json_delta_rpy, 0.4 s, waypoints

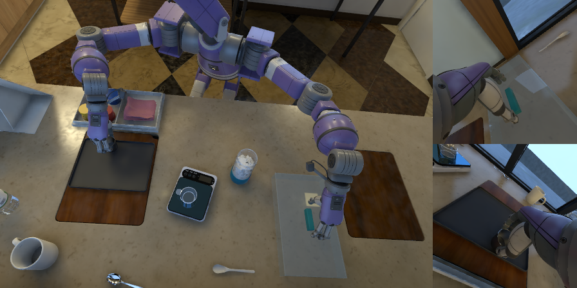R 609 -231 894, 0 0 -100, 96 26 0, 40, tips 15 20 124, 24 74 125, 6 75 125, -10 40 64. L 663 526 950, 0 0 -100, -97 -26 0, 88, tips 15 5 124, 24 -98 126, 7 -98 125, -10 -40 66. Base. Camera 944 216 1697, -50 -7 -86, -29 95 9

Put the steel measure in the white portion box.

{"right": {"position": {"x": -25.7, "y": -18.4, "z": 60.0}, "rotation": {"roll": -0.1, "pitch": 0.1, "yaw": -0.5}, "grip": 0.26, "thumb": {"thumb_x": 0.7, "thumb_y": 15.9, "thumb_z": -2.8}, "index": {"index_x": -1.0, "index_y": -9.5, "index_z": -1.0}, "middle": {"middle_x": 0.0, "middle_y": -9.1, "middle_z": -2.0}, "ring": {"ring_x": 0.0, "ring_y": 0.5, "ring_z": -4.3}}, "left": {"position": {"x": -0.2, "y": 0.7, "z": 0.6}, "grip": 0.91, "thumb": {"thumb_x": 0.1, "thumb_y": -0.1, "thumb_z": 0.0}, "index": {"index_x": -0.6, "index_y": 0.1, "index_z": -0.6}, "ring": {"ring_x": 0.0, "ring_y": 0.0, "ring_z": 0.1}}, "base": {"forward": -0.4, "left": 0.1, "turn_left": 0.0}}
